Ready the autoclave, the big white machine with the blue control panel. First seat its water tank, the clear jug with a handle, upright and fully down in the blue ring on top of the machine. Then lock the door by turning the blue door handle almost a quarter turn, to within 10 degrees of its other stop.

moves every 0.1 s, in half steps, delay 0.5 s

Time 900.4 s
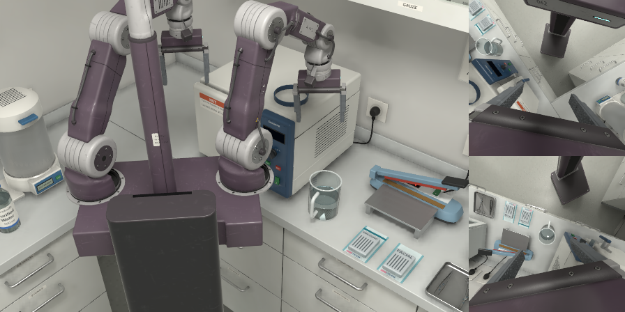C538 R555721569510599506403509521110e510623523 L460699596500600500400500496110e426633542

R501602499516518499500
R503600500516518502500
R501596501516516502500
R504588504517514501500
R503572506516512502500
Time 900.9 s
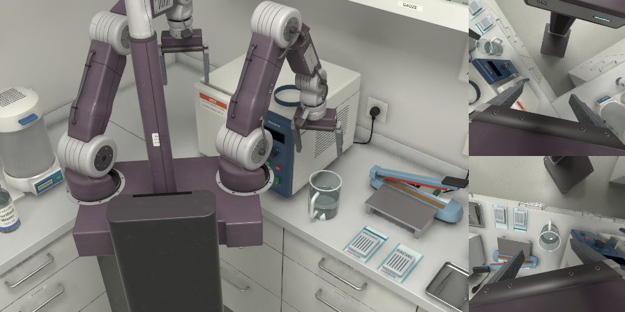C538 R556746568516598512407511536110e519628532 L460699596500600500400500496110e426633541

R501554504513510502500
R500530503
R499510499
R497500497501500499500
hold
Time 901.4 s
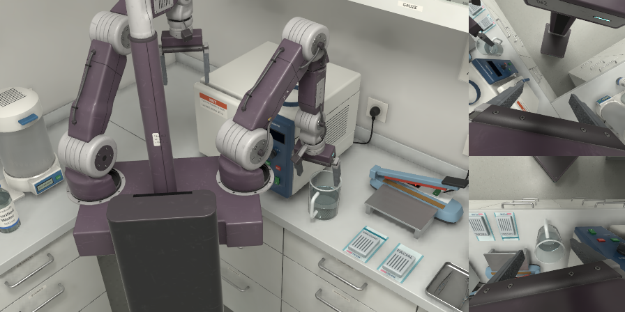C538 R557774569517596523415503552110e537644546 L460699596500600500400500496110e426633541

hold
hold
hold
hold
hold
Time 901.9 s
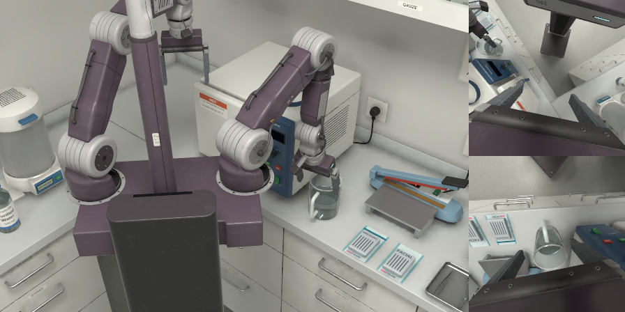C538 R557780569518595527416500555110e543652549 L460699596500600500400500496110e426633541

R505516511504500499500
R513538523507500496500
R519552532514500492500
R522554535520500486500
R520552533520500486500
R517546530519500488500
R515540527516500491500
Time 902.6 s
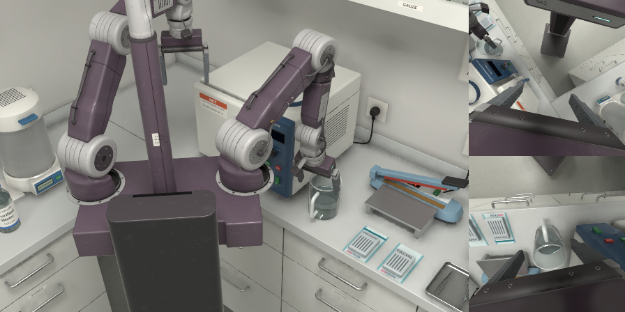C538 R558781570518594528416500555110e544654550 L460699596500600500400500496110e426633541

R513536523510500493500
R511532517506500497500
R508528514
R504516507501500499500
hold
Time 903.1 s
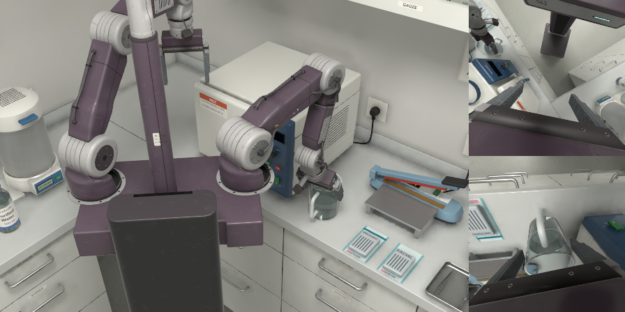C538 R564797580528586542416500555110e551673556 L460699596500600500400500496110e426633541

hold
R499496499500500500460
R499496499500500500460
R499498499500500500460
R497498497500500500460
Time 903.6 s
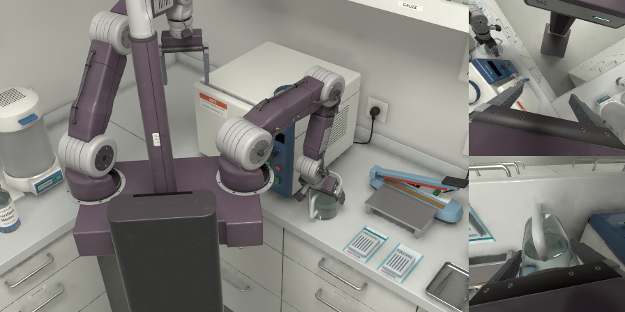C538 R567804584530584546416500555110e552684558 L460699596500600500400500496110e426633541

R499498499500500500490
R499498499500500500490
R499498499500500500490
hold
hold
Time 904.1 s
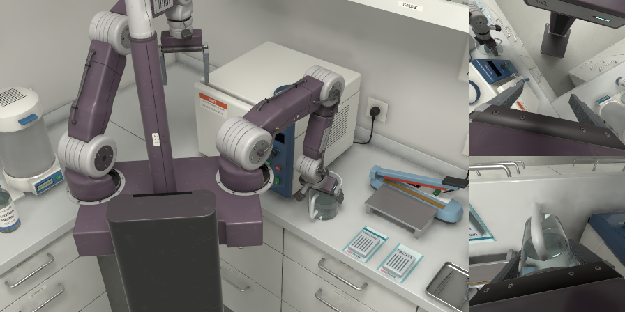C538 R567804584530584545416500555100e552684558 L460699596500600500400500496110e426633541

hold
hold
R499478499
R497454500
R496426501
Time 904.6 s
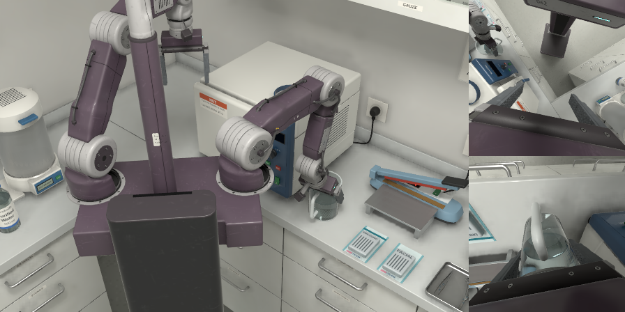C538 R567804584530584545416500555100e552684558 L460699596500600500400500496110e426633541

R494404500
R494392500503502500500
R494388500
R496388501501504499500
R497388503501506499500
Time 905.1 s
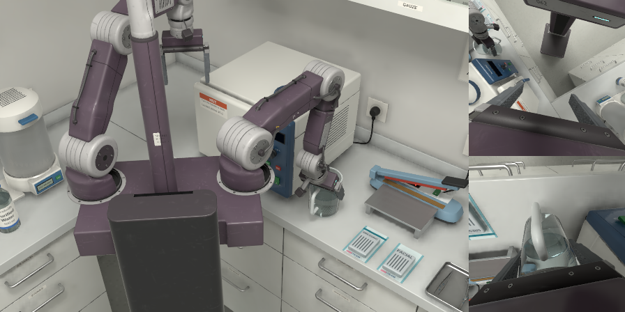C538 R567798584529584545416500555100e552679558 L460699596500600500400500496110e426633541

R497392503503506497500
R497398503503506497500
R497406503501506499500
R496412504501506499500
R494414505501506499500
